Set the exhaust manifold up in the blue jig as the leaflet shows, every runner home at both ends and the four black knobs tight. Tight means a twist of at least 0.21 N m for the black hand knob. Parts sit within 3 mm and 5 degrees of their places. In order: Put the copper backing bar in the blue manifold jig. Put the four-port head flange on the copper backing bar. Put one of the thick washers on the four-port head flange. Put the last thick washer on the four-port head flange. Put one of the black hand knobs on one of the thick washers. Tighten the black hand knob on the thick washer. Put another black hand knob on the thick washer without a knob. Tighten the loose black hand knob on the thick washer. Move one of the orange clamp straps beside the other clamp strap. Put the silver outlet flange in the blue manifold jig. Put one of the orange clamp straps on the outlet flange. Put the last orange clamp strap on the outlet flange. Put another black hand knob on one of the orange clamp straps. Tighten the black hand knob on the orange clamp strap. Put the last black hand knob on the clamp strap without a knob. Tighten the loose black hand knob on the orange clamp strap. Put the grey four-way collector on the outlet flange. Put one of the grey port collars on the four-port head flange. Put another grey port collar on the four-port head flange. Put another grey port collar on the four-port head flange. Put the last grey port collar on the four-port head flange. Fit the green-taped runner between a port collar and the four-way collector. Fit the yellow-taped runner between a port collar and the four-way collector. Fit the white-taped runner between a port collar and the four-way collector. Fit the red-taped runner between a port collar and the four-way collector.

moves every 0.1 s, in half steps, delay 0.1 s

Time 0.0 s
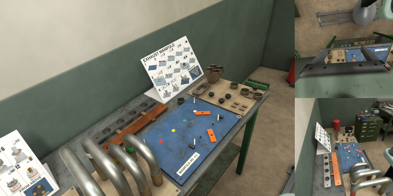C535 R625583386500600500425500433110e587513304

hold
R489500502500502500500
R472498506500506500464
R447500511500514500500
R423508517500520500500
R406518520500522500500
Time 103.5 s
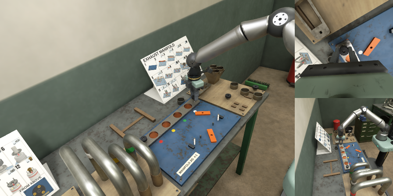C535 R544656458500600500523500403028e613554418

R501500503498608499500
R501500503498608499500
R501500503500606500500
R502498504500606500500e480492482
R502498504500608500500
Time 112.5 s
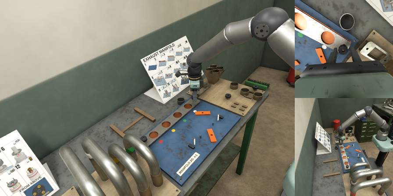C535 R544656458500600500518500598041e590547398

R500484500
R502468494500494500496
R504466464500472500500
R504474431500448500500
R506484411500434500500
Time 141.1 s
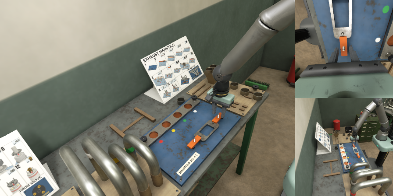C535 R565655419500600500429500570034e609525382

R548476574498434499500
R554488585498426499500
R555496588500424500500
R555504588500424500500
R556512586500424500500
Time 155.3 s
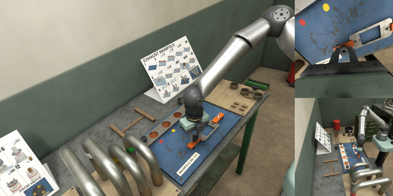C535 R529656384500600500595500531029e602549409

R500500500500608500500e490474467
R500500500500606500500
R500500500500606500500
R500500500500606500500
R499500502500608500500
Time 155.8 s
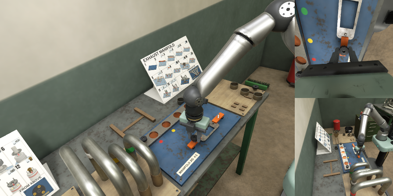C535 R529656384500600500576500435029e599542399

R499500502500606500500
R499500502500606500500e488484466
R499500502498606499500
R499500502498606499500
R499500502500606500500
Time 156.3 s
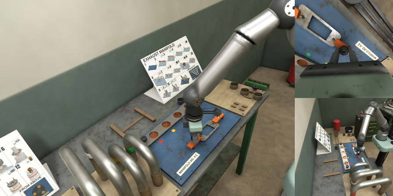C535 R529656384500600500484500401029e595536388

R501500503500608500500
R501500503500608500500
R501500503500606500500e492492468
R501500503500606500500
R501498503500606500500
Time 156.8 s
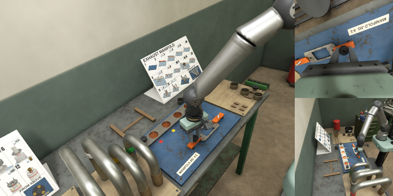C535 R529656384500600499407500463029e592533378

R501498503501606498500
R502498501501606498500
R502498501501608498500
R502498501500608500500e490496472
R502498501500606500500
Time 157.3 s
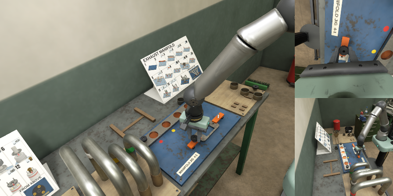C535 R529656384500600500420500561029e589531368

R502498501501598498500
R502498501501560498500
R502498501500520500500
hold
R502498501500500500500
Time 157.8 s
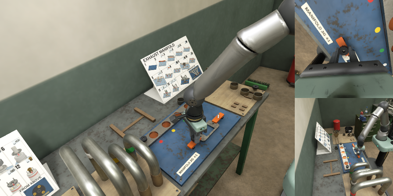C535 R529656384500600500467500594029e587531363

R502498501500500500515
R502498501500500500513
R500500500
hold
R500502500500490500500
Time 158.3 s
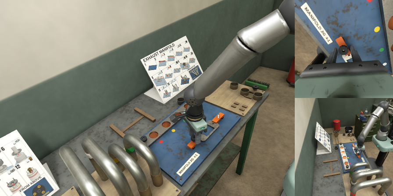C535 R529656385499600500467500594042e587531363

R500500500500454500500
R500500500500414500500
R500500500500396500500
R500500500500394500500e514504538
R500500500500394500500
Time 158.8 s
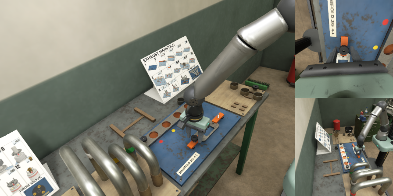C535 R529656385500600500416500555042e588531367

R500500500500394500500
R498500499500392500500
R499500502500394500500
R499500502500394500500
R498500499500394500500e512510541
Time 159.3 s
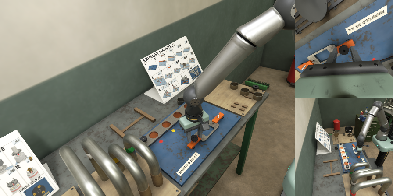C535 R529656385500600500410500457042e592532377

R501500498500394500500
R500500500500394500500
R498500499500394500500
R500500500500394500500
R501500498500394500500
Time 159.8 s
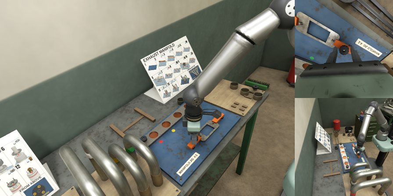C535 R528656385500600500490500400042e595535387

R501500498500394500500e513522542
R500500500500394500500
R502500501500394500500
R500500500500392500500
R500502500500392500500
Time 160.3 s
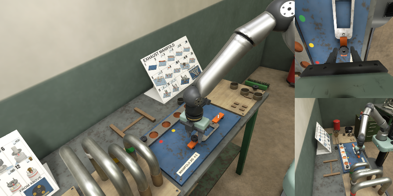C535 R529655384500600500580500440042e599541397

R500502500500394500500e512530541
R501500498500394500500
R500500500500394500500
R500500500500402500500
R500502500500440500500
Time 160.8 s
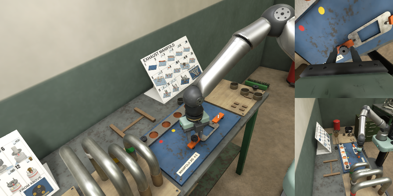C535 R529656384500600500593500536042e601548408

R500502500500480500500
hold
R500500500500500500500
R500500500500500500460
R500500500500500500460
R500500500500500500460
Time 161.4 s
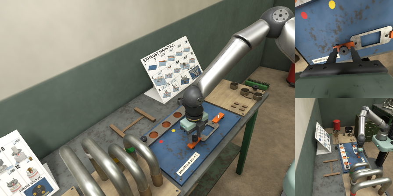C535 R529656384500600500585500553040e602551410

hold
R500500500500508500500
R500500500500546500500e498490492
R500500500500586500500
R500500500500604500500
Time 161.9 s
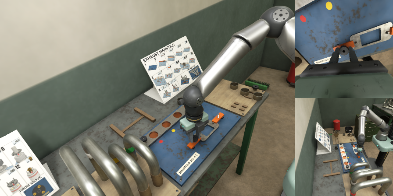C535 R529656384500600500592500539029e602550409

R500500500500606500500
R500500500500606500500
R500500500500606500500e488476466
R499500502500606500500
R499500502500608500500
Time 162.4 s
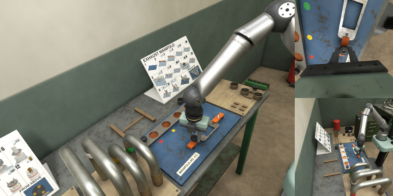C535 R529656384500600500582500443029e599542399

R499500502501608498500
R499500502501606498500
R499500502500606500500e490486467
R499500502500608500500
R501500503500606500500
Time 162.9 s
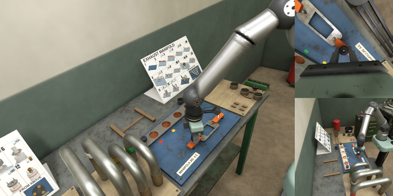C535 R529656384500600500494500400029e595536389

R501500503500606500500
R501500503500608500500
R501500503500606500500
R501500503500606500500
R501500503500608500500e491494470
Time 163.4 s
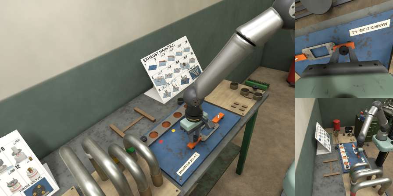C535 R529656384500600500411500454029e592533378

R502500501500608500500
R502500501500606500500
R502500501500606500500
R502500501500606500500
R500500500500606500500
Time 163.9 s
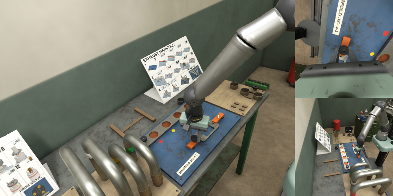C535 R529656385499600500414500552028e589531369

R500500500500598500500e490500475
R500500500500562500500
hold
hold
hold
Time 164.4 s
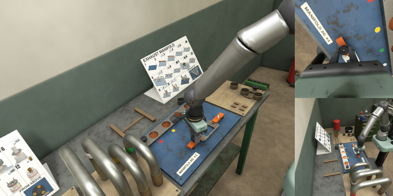C535 R529656384499600500467500594028e587531363

R500500500500500500514
R500500500500500500513
hold
R500500500
R500500500500476500500
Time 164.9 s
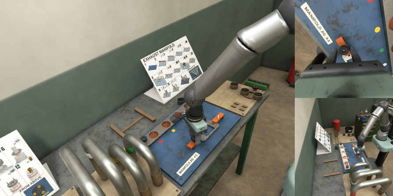C535 R529656384499600500467500594041e587531363

R500500500500432500500
R500500500500402500500
R499500502500394500500
R499500502500394500500
R500500500500394500500
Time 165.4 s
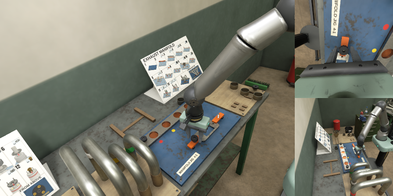C535 R529656385499600500411499546041e589531369

R500500500500394500500
R500500500500392500500e512508541
R500500500500392500500
R500500500500394500500
R498500499500394500500
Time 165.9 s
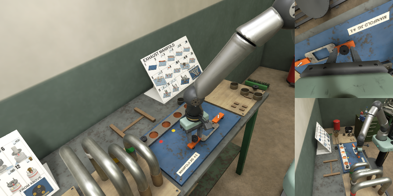C535 R529656385500600500415500447041e592533378

R500500500500394500500
R500500500500394500500e513516539
R500500500500394500500
R500500500500394500500
R499500497500394500500
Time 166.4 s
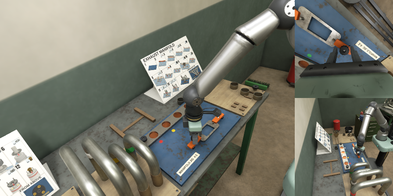C535 R529656385500600500501500400041e595536388

R501500498500394500500e512520541
R500500500500394500500
R500502500500394500500
R500502500500392500500
R500500500500394500500e513528539
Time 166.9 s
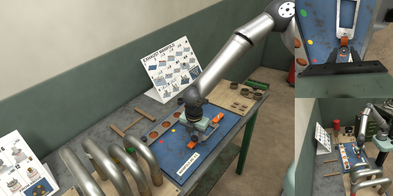C535 R529656384500600500586500449041e598542399

R500500500500394500500
R501500498500394500500
R500500500499394502500
R502502501499418502500e509526530
R502502501500462500500
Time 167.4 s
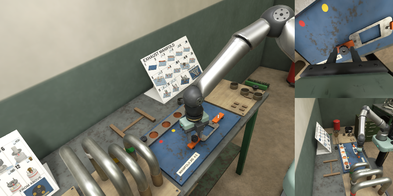C535 R529656384500600500590500544041e602549409

hold
R498502499500500500500
R500502500500500500460
R500500500500500500460
R502498501500500500469
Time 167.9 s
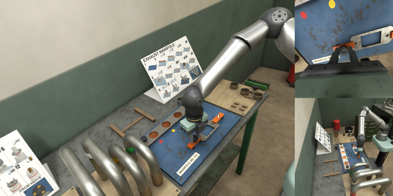C535 R529656384500600500585500553030e602551411

hold
R500498500500508500500
R500498500500546500500
R500500500500586500500
R500500500500604500500e492472468
R500498500500606500500
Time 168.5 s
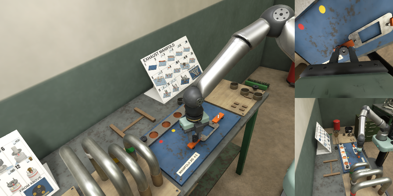C535 R529656384500600500598500521030e601548407

R500498500500606500500
R500498500500608500500
R499498502501608498500e488476464
R499498502501606498500
R499498502501606498500
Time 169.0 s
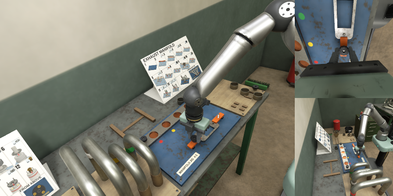C535 R529656384500600500569500427030e598541397

R499498502500608500500
R499498502500606500500
R499498502500606500500e490486467
R501498503500606500500
R501498503500606500500
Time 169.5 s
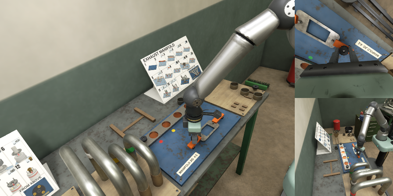C535 R529656384500600500473500404030e594536387

R501498503500608500500
R501498503500608500500
R501498503500606500500
R501498503500606500500
R501498503500606500500e492494471
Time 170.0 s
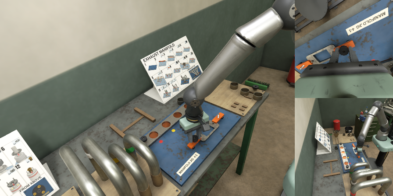C535 R529656384500600500404500473030e591532376

R502498501500606500500
R502498501500606500500
R502498501500608500500
R502498501500608500500
R500498500500600500500
